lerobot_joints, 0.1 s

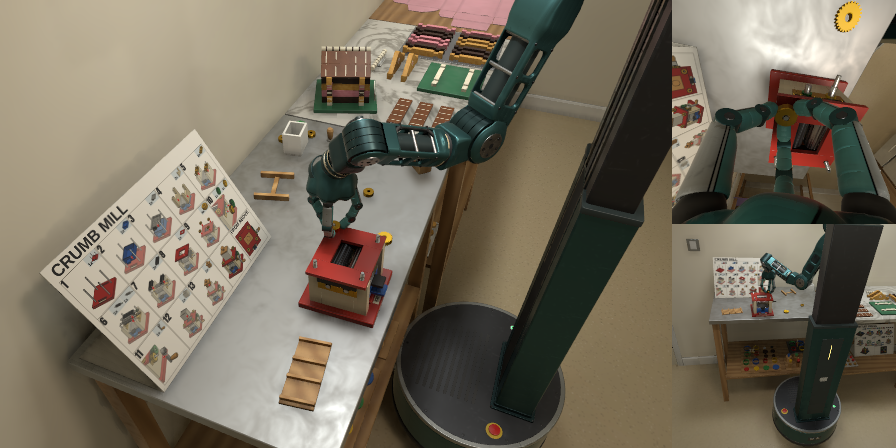R joints -52 17 96 -37 -96 -119, 385 285 993, 0 1 -100, -95 32 0, 21, tips 0 -17 153, 19 11 152, -15 9 152. Torso joints 837. Base. Camera 94 964 1700, 28 -67 -69, -92 -38 0
{"j1.pos": -52.3, "j2.pos": 16.8, "j3.pos": 96.1, "j4.pos": -37.4, "j5.pos": -95.5, "j6.pos": -118.7, "grip.pos": 14, "thumb_x.pos": 0.0, "thumb_y.pos": -17.1, "thumb_z.pos": 152.6, "index_x.pos": 18.9, "index_y.pos": 10.9, "index_z.pos": 152.1, "middle_x.pos": -15.3, "middle_y.pos": 8.8, "middle_z.pos": 152.0, "t1.pos": 836.9, "forward.pos": 0.0, "left.pos": 0.0, "turn_left.pos": 0.0}

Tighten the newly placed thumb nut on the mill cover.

{"j1.pos": -53.1, "j2.pos": 21.8, "j3.pos": 88.3, "j4.pos": -42.8, "j5.pos": -108.4, "j6.pos": -99.7, "grip.pos": 4, "thumb_x.pos": 0.0, "thumb_y.pos": -6.4, "thumb_z.pos": 147.9, "index_x.pos": 6.3, "index_y.pos": 3.4, "index_z.pos": 146.1, "middle_x.pos": -5.8, "middle_y.pos": 3.1, "middle_z.pos": 146.8, "t1.pos": 836.9, "forward.pos": 0.1, "left.pos": 0.0, "turn_left.pos": 0.0}
